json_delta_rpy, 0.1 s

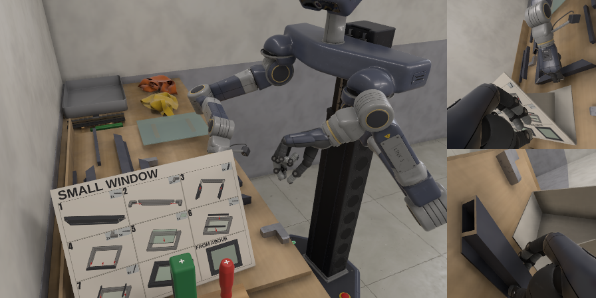R 498 64 38, 46 -6 -89, 14 99 0, 24, tips 15 27 124, 23 66 126, 6 66 125, -10 42 56, -22 42 50. L 399 298 259, 42 7 -90, -46 87 -15, 5, tips 15 -37 125, 24 -57 125, 6 -57 125, -10 -41 66, -21 -39 59. Base. Camera 844 847 749, -39 -76 -51, -89 46 -1

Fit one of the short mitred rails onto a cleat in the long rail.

{"right": {"position": {"x": 4.3, "y": -0.7, "z": 0.0}, "grip": 0.10}}
